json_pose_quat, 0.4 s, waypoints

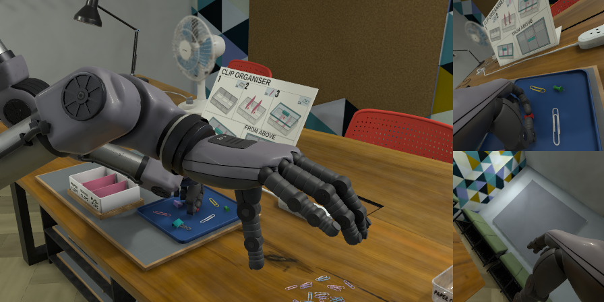R 691 -244 335, 47 -31 -83, 79 -27 55, 96, tips 15 -12 123, 26 105 124, 5 106 125, -16 106 122, -40 102 103. L 502 388 17, 0 0 -100, -6 -100 0, 0, tips 16 -35 107, 22 -55 108, 5 -43 71, -11 -40 63, -27 -38 57. Base. Camera 636 -648 589, -5 93 -37, 100 5 0
{"right": {"position": [0.691, -0.244, 0.335], "rotation": [0.274, 0.788, 0.540, 0.111], "gripper": 0.096, "thumb": [0.015, -0.012, 0.123], "index": [0.026, 0.105, 0.124], "middle": [0.005, 0.106, 0.125], "ring": [-0.016, 0.106, 0.122], "little": [-0.040, 0.102, 0.103]}, "left": {"position": [0.502, 0.388, 0.017], "rotation": [0.001, -1.000, 0.029, 0.000], "gripper": 0.000, "thumb": [0.016, -0.035, 0.107], "index": [0.022, -0.055, 0.108], "middle": [0.005, -0.043, 0.071], "ring": [-0.011, -0.040, 0.063], "little": [-0.027, -0.038, 0.057]}, "base": [0.000, 0.000, 0.000]}

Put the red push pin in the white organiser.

{"left": {"position": [0.501, 0.388, 0.035], "thumb": [0.016, -0.039, 0.107], "index": [0.022, -0.052, 0.107], "middle": [0.005, -0.043, 0.066], "ring": [-0.011, -0.041, 0.058], "little": [-0.027, -0.038, 0.055]}}
